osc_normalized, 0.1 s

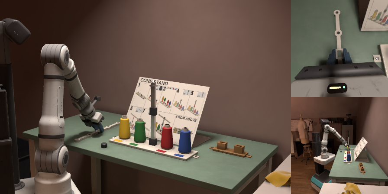R 379 370 18, 50 34 -80, 55 -83 -1, 24. Base. Camera -238 -1540 655, 41 89 -23, 91 -42 1

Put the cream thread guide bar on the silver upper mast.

[-0.004, -0.002, 0.027, 0.000, 0.000, -0.007, 0.98, 0.000, 0.000, 0.000]
